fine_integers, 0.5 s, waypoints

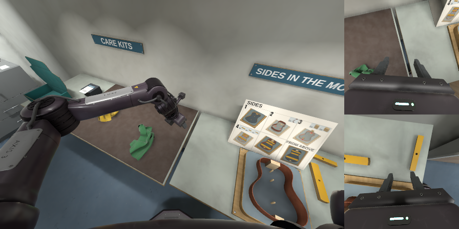R 85 -652 940, -8 -26 -96, -96 28 0, 48. L 547 -55 1053, 30 -32 -90, -73 -68 0, 70. Base. Camera 136 -5 1560, 68 -2 -73, -3 -100 0
8472,-65174,93996,17550,-23273,2373,4782,54735,-5548,105306,26602,-11538,6134,6967,0,0,0

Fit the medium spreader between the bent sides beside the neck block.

2678,-66721,92241,14135,-25578,1728,4782,54700,-5584,105318,26607,-11547,6153,6967,2,8,-2
